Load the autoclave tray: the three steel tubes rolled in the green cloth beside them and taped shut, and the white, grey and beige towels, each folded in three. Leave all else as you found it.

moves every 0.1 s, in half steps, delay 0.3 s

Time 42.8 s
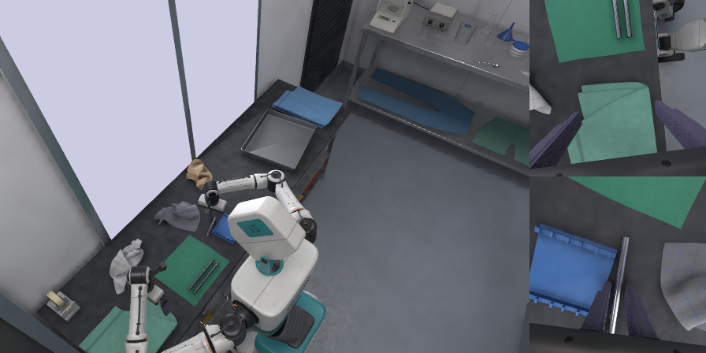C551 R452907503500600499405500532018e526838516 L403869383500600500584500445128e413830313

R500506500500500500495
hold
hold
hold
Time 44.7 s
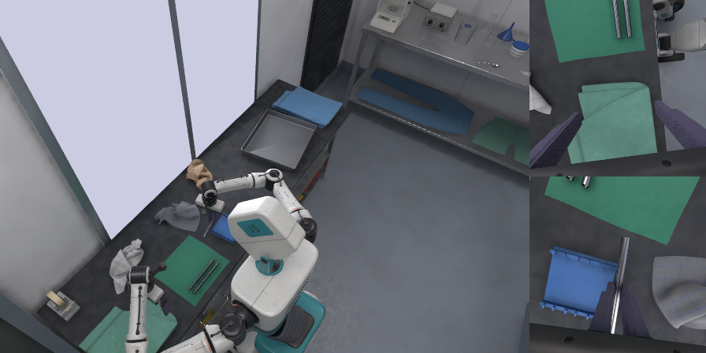C551 R449898494500600500407500535013e522835515 L403869383500600500584500445128e413830313

R476500392498512500500
R476500392500512500500
R477500395500512500500
R478500401498510500500
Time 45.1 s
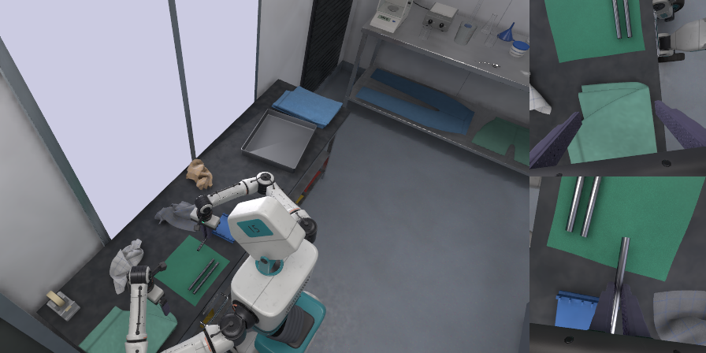C551 R445897472500600500410500543013e511835509 L403869383500600500584500445128e413830313

R480498413498510500500e453496453
R482498426500508502500
R485498445500506502500
R489502460
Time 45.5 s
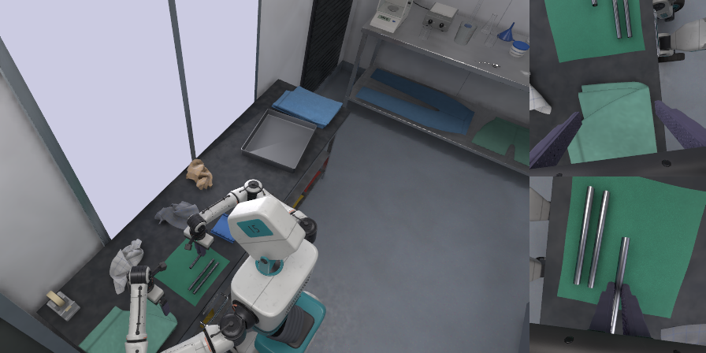C551 R441898449500600500414500551013e498836498 L403869383500600500584500445128e413830313

R490510474
R492520485
R495526491
R497528495
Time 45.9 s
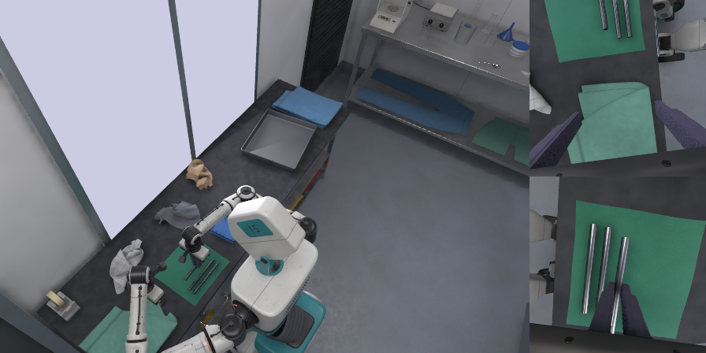C551 R438897436500600500416500555013e491836490 L403869383500600500584500445128e413830313

R498524498
R500518498
R500514500
R500512500
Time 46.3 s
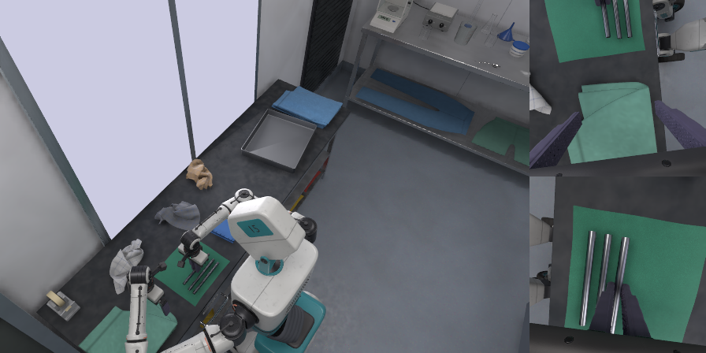C551 R437903434500600499416500555013e490839487 L403869383500600500584500445128e413830313

R500510500
R500506500
R500502500
hold
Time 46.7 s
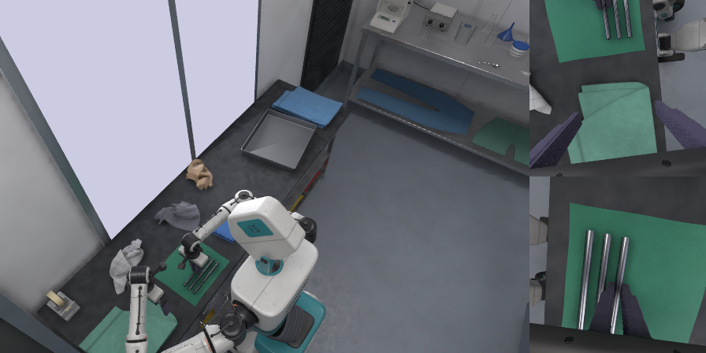C551 R436906434500600499416500555013e490841487 L403869383500600500584500445128e413830313

hold
R500502500500500500514
R500502500500500500507
hold
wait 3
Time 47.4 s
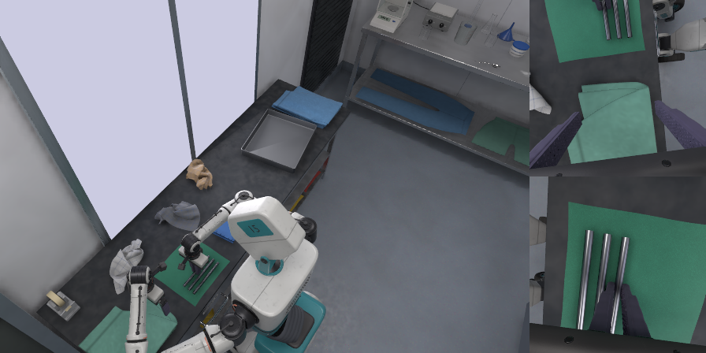C551 R436907434500600499416500555013e490841487 L403869383500600500584500445128e413830313

hold
hold
R500492500
R500486500
R500482500
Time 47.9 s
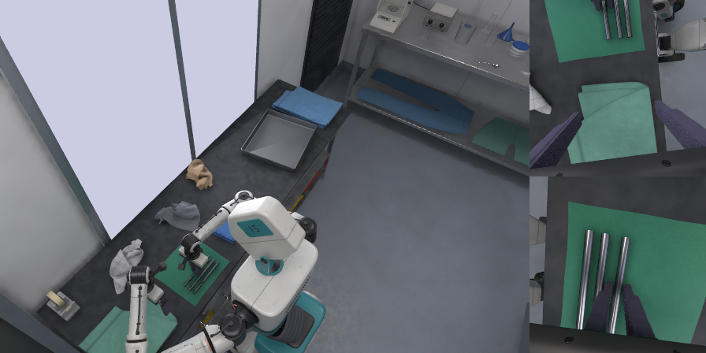C551 R436907434500600499416500555020e490841487 L403869383500600500584500445128e413830313

R500480500
R500482500
R502488500500500500523
R507494497
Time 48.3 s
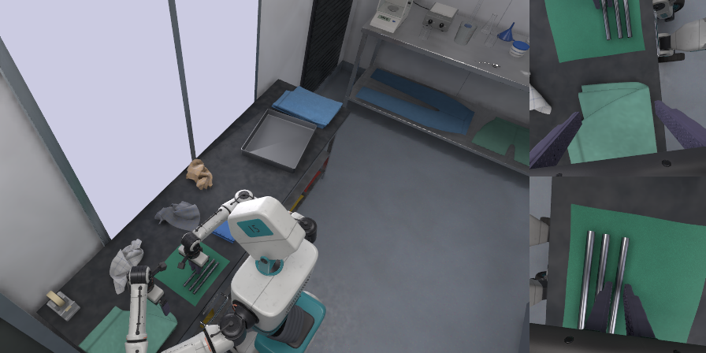C551 R437904434500600499416500555020e490840487 L403869383500600500584500445128e413830313

R512498492500502500540
R516500487500502500540
R521500485500500500540
R520500487500500500540e500492502
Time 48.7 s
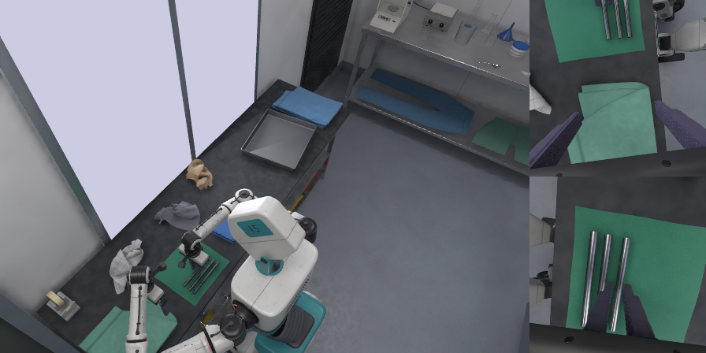C551 R437902433500600499416500555020e490839488 L403869383500600500584500445128e413830313

R518500489500500498529e502496502
R511500494
hold
hold
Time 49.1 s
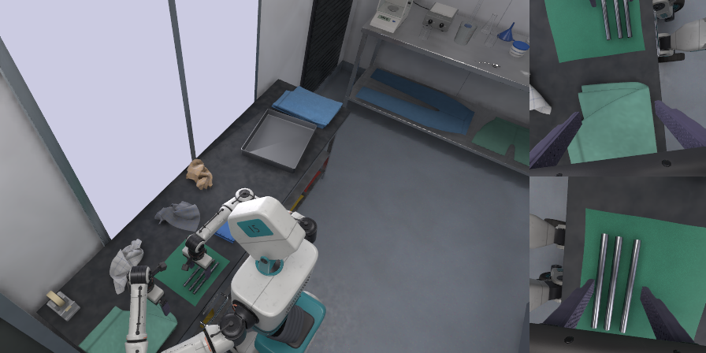C551 R442902430499600500417500555089e490838488 L403869383500600500584500445128e413830313

hold
R500506500500500500497
R500512500500500500494
R500518500
R500518500
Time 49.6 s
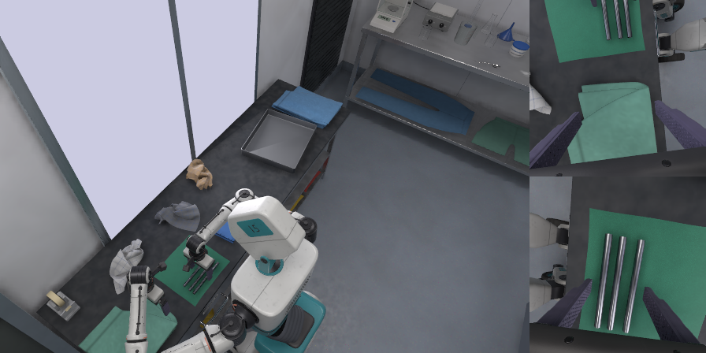C551 R443902430500600500417500555089e490839488 L403869383500600500584500445128e413829313

R500516500
R498512500
hold
R500502500
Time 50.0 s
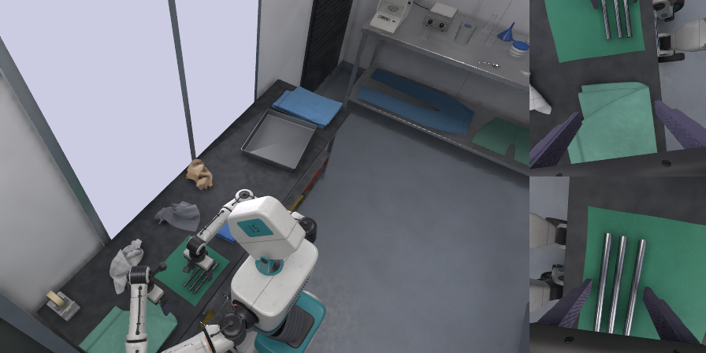C551 R443905430500600500417501555089e491840488 L403869383500600500584500445128e413829313

R500500500500500502497
R500500500
R500500500500500500500
hold
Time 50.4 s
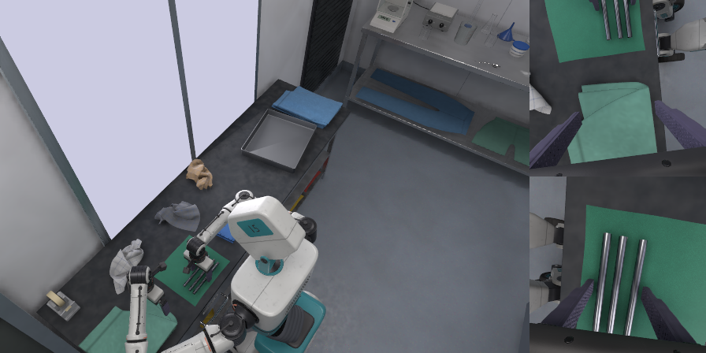C551 R442907430500600500417500555083e491841488 L403869383500600500584500445128e413829313

hold
R500500500500500500497
R500500500500500500496
hold
hold
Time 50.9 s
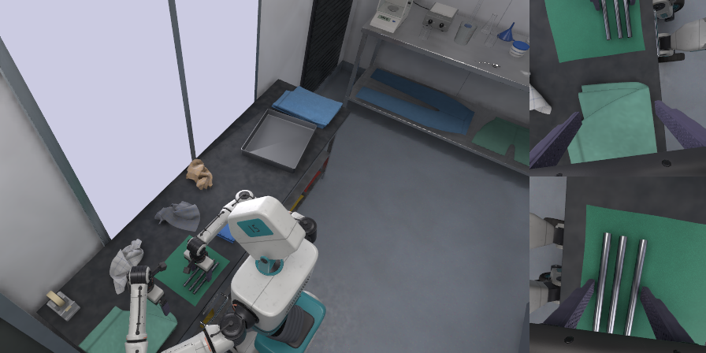C551 R443907430500600499417500555077e491841488 L403869383500600500584500445128e413829313

R500500500500500500497
R500500500500500500496
R500500500500500500497
hold
R500500500500500500497
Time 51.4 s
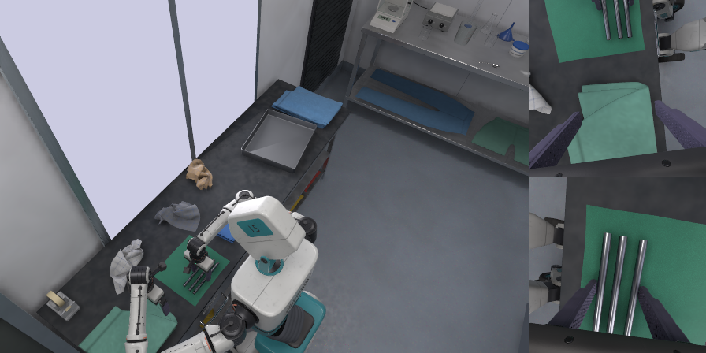C551 R443907430500600499417500555073e491841488 L403869383500600500584500445128e413829313

hold
hold
hold
R500500500500500500497
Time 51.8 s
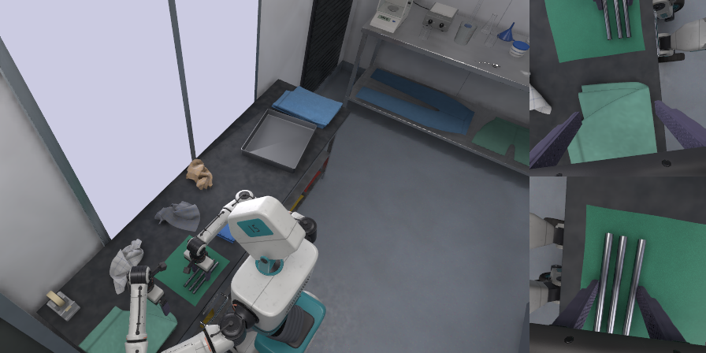C551 R443907430500600499417500555067e491841488 L403869383500600500584500445128e413829313

R500500500500500500496
R500500500500500500497
hold
R500500500500500500497
